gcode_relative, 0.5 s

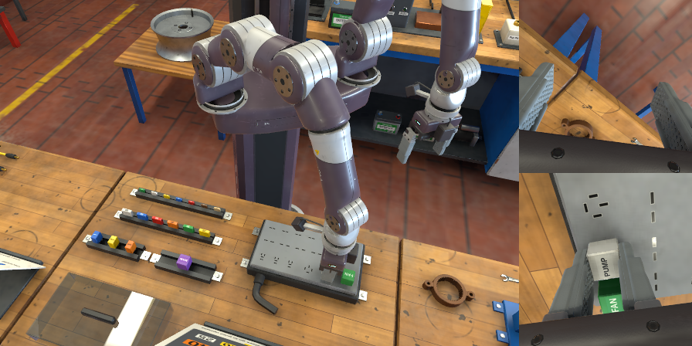R 479 -46 69, 0 0 -100, -83 55 0, 27. L 316 253 216, 0 0 -100, 0 100 0, 94. Base. Camera 816 -319 855, -64 20 -74, 29 96 0

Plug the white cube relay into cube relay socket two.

T1 G91 G1 X2.0 Y0.7 Z9.2 A0.0 B0.0 C0.0 S40.9
T2 G91 G1 X1.1 Y0.0 Z-0.4
